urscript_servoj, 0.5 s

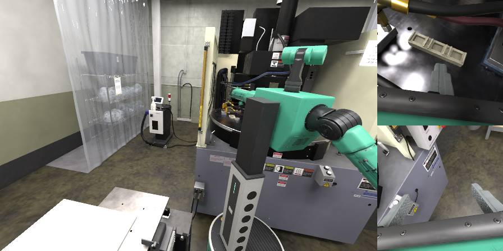R joints 25 43 -20 127 -144 82 34, 588 -260 1128, 70 17 -69, 16 -98 -8, 110. L joints 66 88 -84 59 -129 57 78, 400 1001 1089, 1 72 -69, 100 -4 -3, 0. Torso joints 784. Base. Camera -696 -698 1544, 24 91 -35, 97 -24 5
servoj([0.4290, 0.7562, -0.3578, 2.2211, -2.5101, 1.4262, 0.6015]) # right
rq_move(0) # right
servoj([1.1469, 1.5444, -1.4651, 1.0329, -2.2515, 0.9867, 1.3626]) # left
rq_move(255) # left
set_torso([0.784])
set_base([0.000, 0.000, 0.0000])

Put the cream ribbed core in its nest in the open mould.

servoj([0.4275, 0.7575, -0.3564, 2.2235, -2.5097, 1.4263, 0.6023]) # right
servoj([1.1509, 1.3742, -1.4342, 0.6776, -2.1754, 0.8173, 1.1317]) # left
rq_move(254) # left
set_base([0.000, 0.000, -0.0001])
